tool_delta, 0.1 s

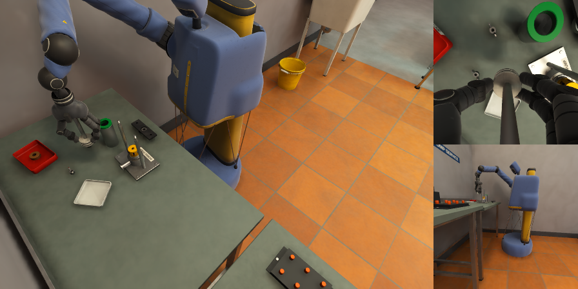R -485 734 659, 1 100 -1, 97 -1 23, 40, tips 0 -31 177, 15 31 178, -15 31 178. Base. Camera 1697, 3 76 65, 100 -4 0

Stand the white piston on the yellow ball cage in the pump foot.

R492532454500500500485t500522492i500485496m500484495 B500500500
